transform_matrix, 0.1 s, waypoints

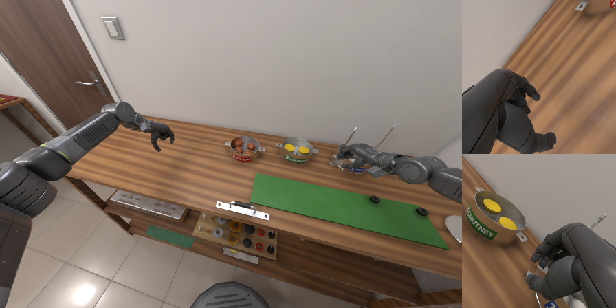R 500 -512 92, 39 3 -92, 91 10 39, 18, tips 15 30 124, 21 63 125, 4 63 125, -12 64 122, -27 66 110. L 671 226 98, 0 0 -100, -76 65 0, 35, tips 15 -12 124, 15 -81 125, 6 -43 74, -10 -40 66, -21 -39 60. Base. Head -6 39. Camera 109 -11 540, 73 -8 -68, -10 -99 1
right matrix: -0.101 0.915 0.391 0.500 0.995 0.095 0.035 -0.512 -0.005 0.392 -0.920 0.092; gripper: 0.018; thumb: 0.015 0.030 0.124; index: 0.021 0.063 0.125; middle: 0.004 0.063 0.125; ring: -0.012 0.064 0.122; little: -0.027 0.066 0.110
left matrix: -0.654 -0.757 -0.002 0.671 -0.757 0.654 0.001 0.226 0.001 0.002 -1.000 0.098; gripper: 0.035; thumb: 0.015 -0.012 0.124; index: 0.015 -0.081 0.125; middle: 0.006 -0.043 0.074; ring: -0.010 -0.040 0.066; little: -0.021 -0.039 0.060
base: 0.000 0.000 0.000
head: -0.102 0.683

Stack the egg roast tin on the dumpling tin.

right matrix: -0.075 0.917 0.391 0.501 0.997 0.071 0.025 -0.486 -0.004 0.392 -0.920 0.092; gripper: 0.019; index: 0.021 0.064 0.125; middle: 0.005 0.062 0.125
left matrix: -0.654 -0.757 0.001 0.671 -0.757 0.654 0.001 0.225 -0.001 0.000 -1.000 0.098; gripper: 0.036; index: 0.015 -0.082 0.125; middle: 0.006 -0.044 0.074; little: -0.022 -0.039 0.059
head: -0.119 0.684
